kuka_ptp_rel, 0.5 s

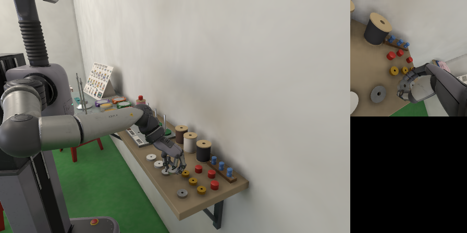R joints 84 68 89 111 -131 -73 76, 525 -265 48, 0 0 -100, 90 -44 0, 24, tips 12 19 105, 20 55 105, 5 56 105, -8 34 49. Torso joints 759. Base. Camera 491 -835 462, 7 92 -38, 100 -7 -1

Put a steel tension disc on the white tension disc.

PTP_REL {A1 0.41, A2 -10.27, A3 1.93, A4 12.63, A5 -0.59, A6 -9.15, A7 6.97}
GRIP(8.5)
SET_thumb({thumb_x 0.0, thumb_y 4.4, thumb_z -1.9})
SET_index({index_x -0.1, index_y -1.5, index_z -0.6})
SET_middle({middle_x 0.3, middle_y -1.8, middle_z -0.7})
SET_ring({ring_x 0.0, ring_y 0.9, ring_z -0.8})
